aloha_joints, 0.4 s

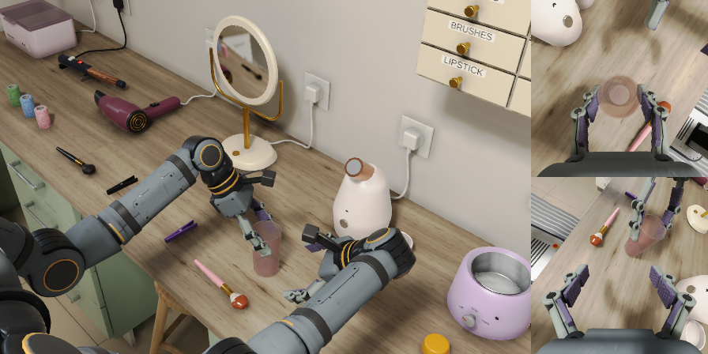R joints 41 1 54 48 -98 68, 597 -55 106, -8 73 -68, 90 34 27, 98. L joints 29 -8 78 18 -86 -50, 629 64 93, 30 -43 -85, -82 -58 0, 59. Torso joints 726. Camera 40 -538 902, 55 57 -61, 71 -70 -1
[0.505, -0.137, 1.355, 0.312, -1.507, -0.875, 0.56, 0.717, 0.009, 0.945, 0.840, -1.712, 1.189, 0.92, 0.726]

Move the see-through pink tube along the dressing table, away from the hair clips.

[0.506, -0.136, 1.352, 0.313, -1.506, -0.877, 0.78, 0.700, 0.009, 0.958, 0.863, -1.698, 1.215, 0.92, 0.726]
